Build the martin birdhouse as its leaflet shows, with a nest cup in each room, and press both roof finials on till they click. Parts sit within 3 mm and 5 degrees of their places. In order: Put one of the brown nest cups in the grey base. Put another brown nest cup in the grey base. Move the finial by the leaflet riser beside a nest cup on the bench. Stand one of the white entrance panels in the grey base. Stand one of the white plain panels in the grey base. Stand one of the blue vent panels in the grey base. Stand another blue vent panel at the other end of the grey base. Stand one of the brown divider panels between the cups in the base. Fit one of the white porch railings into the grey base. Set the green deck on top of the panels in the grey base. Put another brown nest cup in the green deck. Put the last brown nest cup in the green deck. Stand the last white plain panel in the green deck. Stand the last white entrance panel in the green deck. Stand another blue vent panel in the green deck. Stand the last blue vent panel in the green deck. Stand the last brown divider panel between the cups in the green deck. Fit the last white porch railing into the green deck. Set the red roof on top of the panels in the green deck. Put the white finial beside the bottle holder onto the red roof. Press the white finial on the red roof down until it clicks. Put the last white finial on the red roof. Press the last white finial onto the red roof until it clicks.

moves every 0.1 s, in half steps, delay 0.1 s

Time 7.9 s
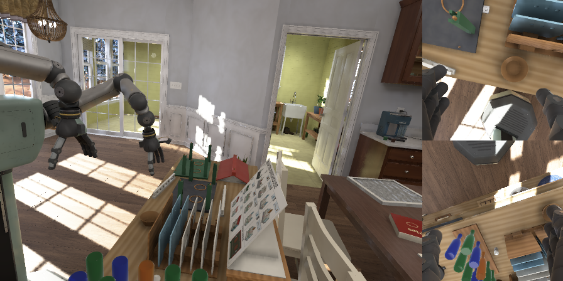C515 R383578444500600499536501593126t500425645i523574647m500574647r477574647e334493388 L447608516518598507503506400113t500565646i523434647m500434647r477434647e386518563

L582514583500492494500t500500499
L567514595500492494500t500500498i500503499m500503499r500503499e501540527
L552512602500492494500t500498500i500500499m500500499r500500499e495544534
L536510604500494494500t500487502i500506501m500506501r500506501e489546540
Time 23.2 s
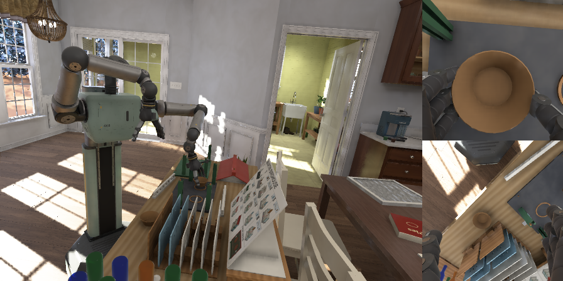C515 R426578535500600499573501568126t500425645i523574647m500574647r477574647e357493506 L496660593534594497490500400075t500549645i523454647m500456647r477466646e485557657

hold
hold
L497498499
hold
hold
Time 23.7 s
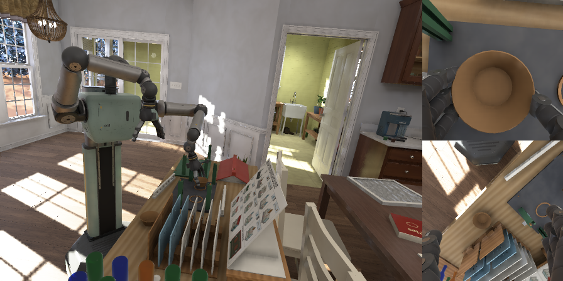C515 R426578535499600499573501568126t500425645i523574647m500574647r477574647e357493506 L496660593534594497490500400075t500549645i523454647m500456647r477466646e485557657

L498500501
L497504503
L498508505
L498510505
L498508505
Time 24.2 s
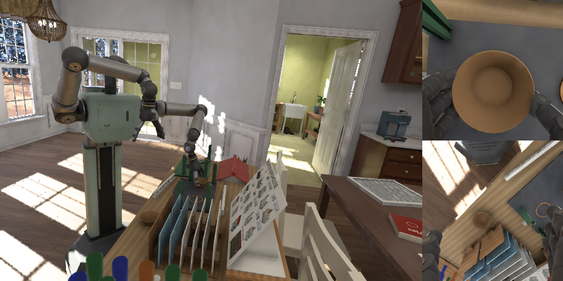C515 R426578535499600499573501568126t500425645i523574647m500574647r477574647e357493506 L496662593533594497490500400075t500549645i523454647m500456647r477466646e485558658

L499508503498500501500
L498508501
L496508501
L496508501
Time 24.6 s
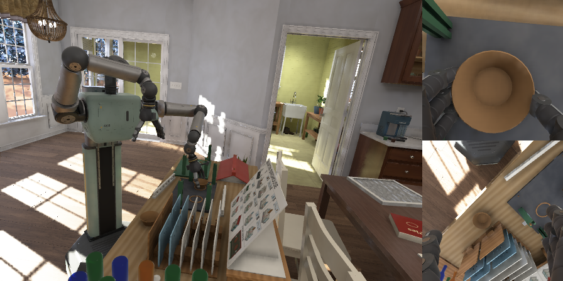C515 R426578535499600499573501568126t500425645i523574647m500574647r477574647e357493506 L496664594533594496490500400075t500549645i523454647m500456647r477466646e485559658

L496510501
L497508499
L498498501
hold
